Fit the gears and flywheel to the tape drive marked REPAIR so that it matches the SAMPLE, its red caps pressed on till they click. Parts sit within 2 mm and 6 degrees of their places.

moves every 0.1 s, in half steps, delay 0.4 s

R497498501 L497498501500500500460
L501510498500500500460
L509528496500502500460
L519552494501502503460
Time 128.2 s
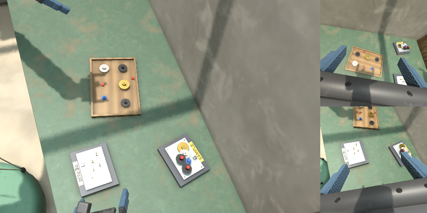C563 R494703282514567573590461518110e421726153 L457671420581559503514485402110e325699485

L527576491503504504460
L533592488504506505470
L536598487504506505500
L538600488505506507500e515542479
R496496498 L537600490505508507500e515538479
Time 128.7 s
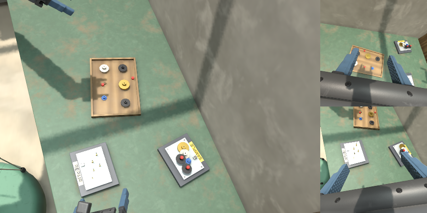C563 R494703282514567573590461518110e421726153 L460679419580560502513486402052e325703484

L536596487505508507500e518538478
L536598487505508507500e522540475
L538598488505508507500e524538474
L539600490505508507500e524536474
L539600489505508507500e529534474
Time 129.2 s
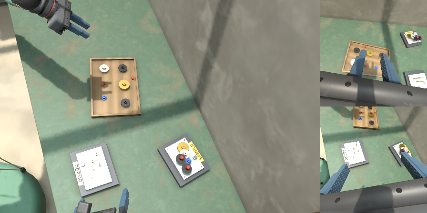C563 R494703282514567573590461518110e421726153 L471706416576565500507491401032e328714478

L539600490505508507500e532534473
L539598489505506507500e532534472
L539594490504506505500e532532472
L537586490504506505500
L532574494503504504500
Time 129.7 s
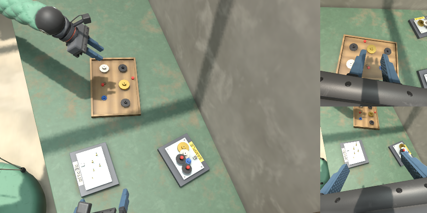C563 R494703282514567573590461518110e420726152 L482733413571570497500496400032e333723471

L525556495
L517538497502502501500
L509520500
hold
hold
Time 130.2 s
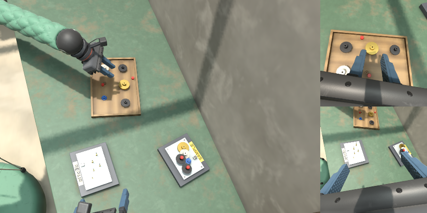C563 R494703282514567573590461518110e421726152 L492756410568573497496500400032e340731465

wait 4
L496494500
hold
hold
hold
L513510502
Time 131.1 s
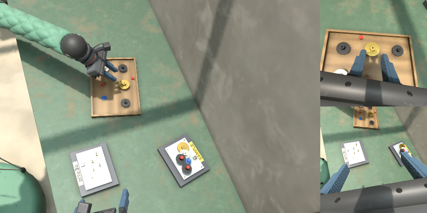C563 R494703282514567573590461518110e421726152 L494760410567574497495500400032e342733463

L530524499
L544538498
L546546499
L533542501
R495496502 L518532500
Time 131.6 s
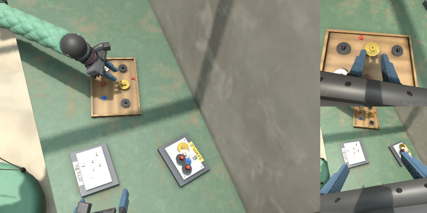C563 R494703282514567573590461518110e421726152 L495760410568574497495500400032e343733462

L506524501e512504490
L498516499
hold
hold
L499498502
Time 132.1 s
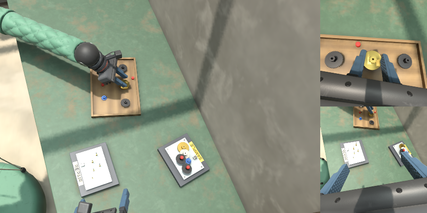C563 R494703282514567573590461518110e421726153 L505771410567574497495500400032e350738457

hold
L497498501500500500468
hold
hold
hold
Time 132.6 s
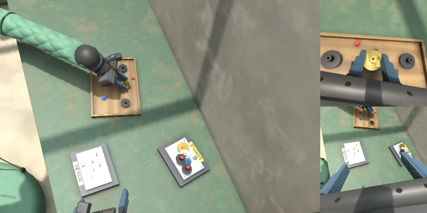C563 R494703282514567573590461518110e420726153 L505774410568574497495500400032e350738456

hold
hold
hold
hold
L497484501
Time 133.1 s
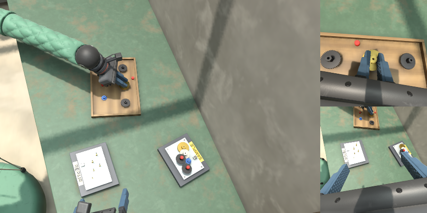C563 R494703282514567573590461518110e420726153 L505774410567574497495500400014e350738456

L498468499
L495444493498502499500
L488428480498506499500
L476420459500510500500
L467426436500514500500
L460442416500518500500e512490506
L456460410500520500500e513496502
L452472404500522500500e511502497
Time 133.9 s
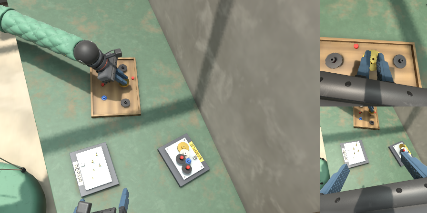C563 R494703282514567573590461518110e420726153 L504765408567574495493500400014e350735458

L452478404498522499500e511506492
L452486401498522499500e511508488
L450492400500524500500
L450494400500524500500
L452498401500524500500
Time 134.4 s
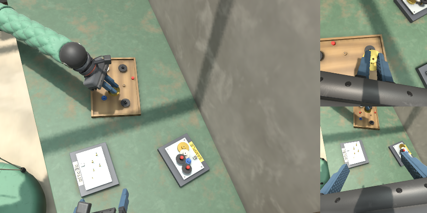C563 R494703282514567573590461518110e421726152 L494752387566574485478500403014e352733460

L451498403500522500500
L450498400498522499500
L451500403497518501500e523518473
L451502403499516502500
L457502417500514500500
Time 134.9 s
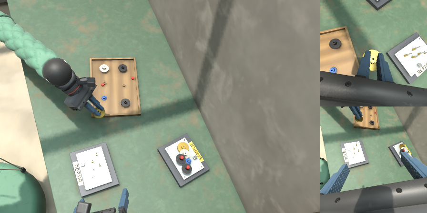C563 R494703282514567573590461518110e421726153 L482750361561574472458500409014e354737456

L463504432500510500500
L474506453500506500500
L483506471
L489504486
hold
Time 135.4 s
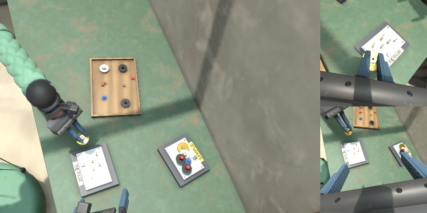C563 R494703282514567573590461518110e421726153 L470751336556574462444500417014e359742448

hold
L497496501
L497494501
L497482501
L500472496
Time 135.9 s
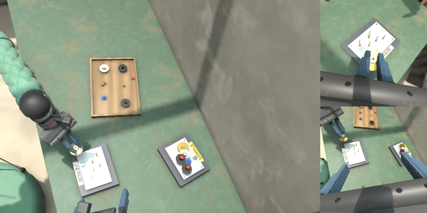C563 R494703282514567573590461518110e421726153 L466753329555574461442500419014e360746444

L515470474498508499500
L532474451498516499500
L543484439500526500500
L542494436500532500500e586472481
L539510441501536498500
L534528447499536497500
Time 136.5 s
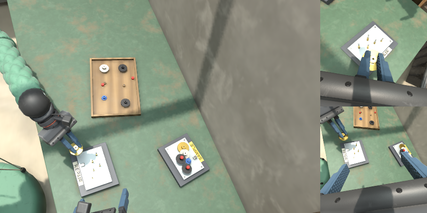C563 R494703282514567573590461518110e421726152 L468749327554574459440500420014e364745443

L524546463498530499500
L511558474500522500500
L503552490500512500500
L499538497
L496518503
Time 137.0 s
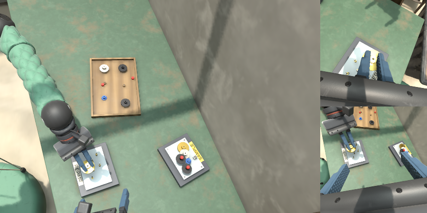C563 R494703282514567573590461518110e421726153 L479750311541574446421500439014e382739438

hold
hold
hold
L499498502
L499502502
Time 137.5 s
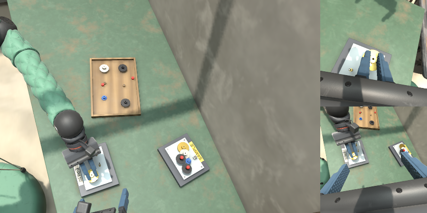C563 R494703282514567573590461518110e421726152 L481762307535573442415500448014e383741436

L497504501
L497504501
L497504501
L497508501
L497514501
L497518501
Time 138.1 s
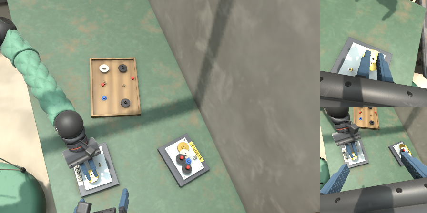C563 R494703282514567573590461518110e421726153 L481763308535574442415500448014e383741436

L497518501
L497518501
L497512501
L497506501
hold
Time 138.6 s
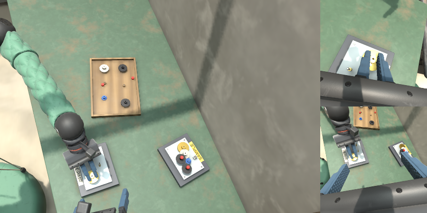C563 R494703282514567573590461518110e421726152 L481767308535574442415500448014e382742436

hold
hold
L497496501500500500510
hold
hold
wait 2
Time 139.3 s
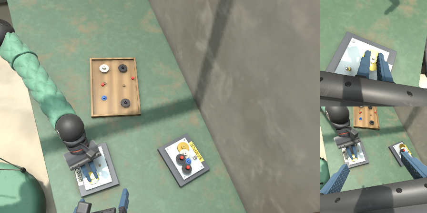C563 R494703282514567573590461518110e421726152 L481770308535574442415500448014e380743435

hold
L497492501
L497480501
L497460505500498500508
L496438516500496500500
L497430541501492498500
L497438572500486500500
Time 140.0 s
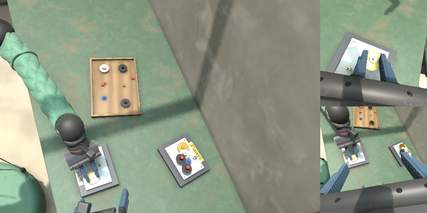C563 R494703282514567573590461518110e421726152 L481769308535574442415500448024e381743435

L495452594500480500500
L493466602500478500500e452478554
L493476606500476500500e444480552
L495484607500474500500e440484548
L494490609500470500500e438488542
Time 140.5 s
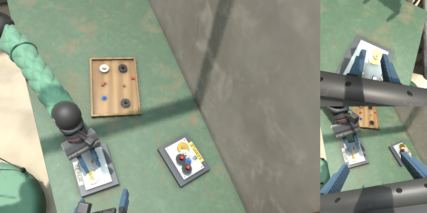C563 R494703282514567573590461518110e421726153 L481756316539574445418500443032e379739441

L495492607500470500500
L494494609500468500500
L495496612500466500500
L495498612500466500500
L494498609501468498500
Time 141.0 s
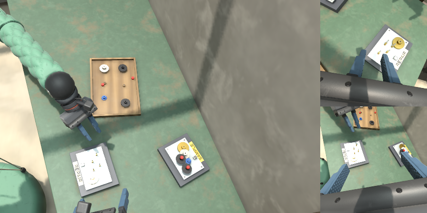C563 R494703282514567573590461518110e421726153 L480750344550574455434500425032e364734455

L495498612501466498500e447486525
L495500612500466500500
L494502609500468500500
L494504609502470501500
L493508611502470501500
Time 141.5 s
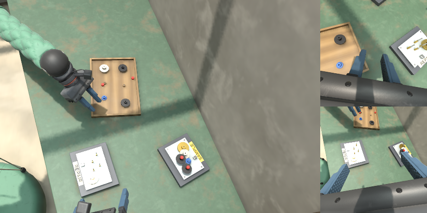C563 R494703282514567573590461518110e421726153 L479750372561574471458499409032e346732463

L492514608500472500500e459486515
L492522608501474498500e460486513
L493532602501478498500
L494540587500482500500
L495546567500486500500
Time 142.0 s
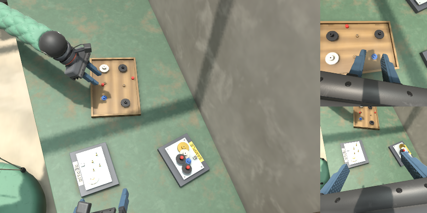C563 R494703282514567573590461518110e421726152 L478751401566574490485499401032e333728468

L495544540500490500500
L497536519
L498524508
L497510501
hold
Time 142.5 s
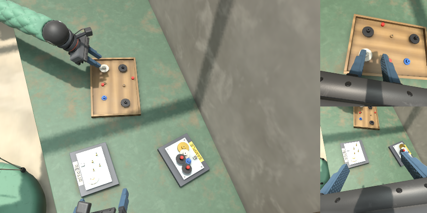C563 R494703282514567573590461518110e421726152 L477761426567574502504499400032e322726470

hold
L513508500
L529518501
L529528501
L517530502e522512489
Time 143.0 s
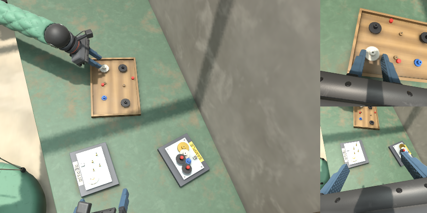C563 R494703282514567573590461518110e421726153 L477766428567574504506499400032e321728469

L506526501e513508491
L499516502e507506495
Le506504496
hold
hold
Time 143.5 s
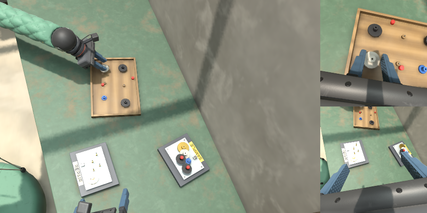C563 R494703282514567573590461518110e421726153 L482772428567574503506499400032e326731466

hold
L497498501500500500468
L497498501
hold
hold
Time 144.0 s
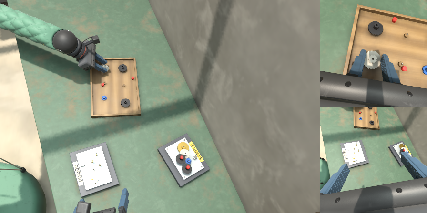C563 R494703282514567573590461518110e421726153 L483774428567574504506499400032e326731466

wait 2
L497484501
L498468499
L498444490501502498500
L498426474500504500500
L497422449500510500500
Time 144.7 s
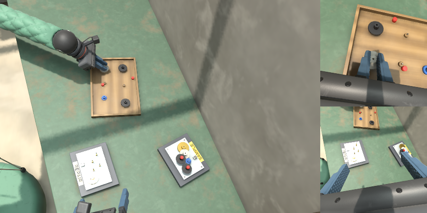C563 R494703282514567573590461518110e421726153 L483774428567574504506499400014e326731466

L499428423500514500500e538490504
L499446405500516500500e545500496
L498456394500518500500
L497472391500520500500
L496478388500522500500
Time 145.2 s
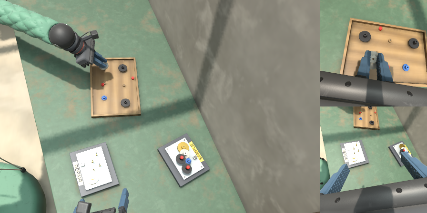C563 R494703282514567573590461518110e420726152 L482759421567574501501500400014e328729468

L497486386500522500500
L496490384500524500500e556518475
L497496386498524499500e557516473
L496496388498524499500
L496496388500524500500
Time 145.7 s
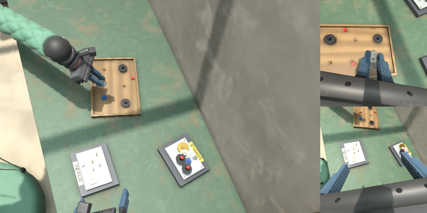C563 R494703282514567573590461518110e421726153 L482750393566574490484500401014e339731465

L496496390500522500500
L496498385500522500500
L496500388498522499500
L497504386498522499500e564516454
L496506388500520500500
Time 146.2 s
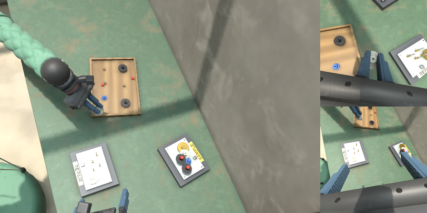C563 R494703282514567573590461518110e421726153 L482750363563574476463501407014e353736457

L496508388500518500500
L495514394500514500500
L496524411500510500500
L496532433500508500500
L497534462
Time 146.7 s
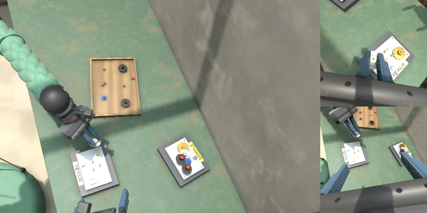C563 R494703282514567573590461518110e421726152 L482751333557574464447500415014e368742445

L495528488
L496514500
hold
L499498502
hold
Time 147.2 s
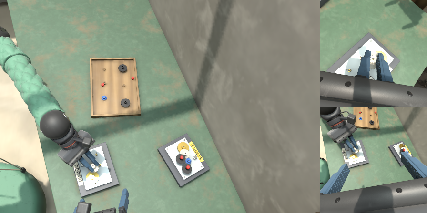C563 R494703282514567573590461518110e421726153 L482759315554574460441500420014e375748432

hold
L497500501
L497502501
L497504501
L497504501
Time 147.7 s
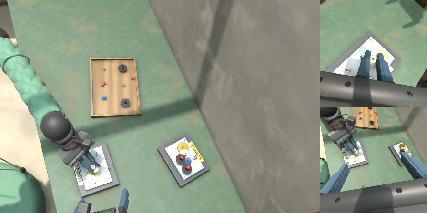C563 R494703282514567573590461518110e421726152 L482761315554574460441500420014e374749432

L497506501
L497508501
L497510501
L497514501
L497518501
